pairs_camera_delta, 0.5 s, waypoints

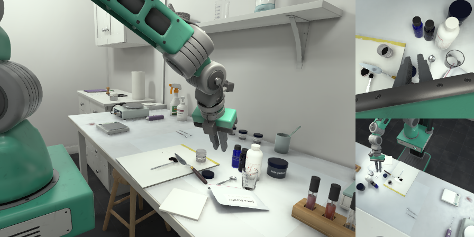R 131 84 672, 26 70 66, 85 16 -51, 15. Camera 348, 4 -97 -24

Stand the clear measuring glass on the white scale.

position x=+14 y=+11 z=-20 rotation rx=-0.6 ry=+18.8 rz=+4.7 grip=+46
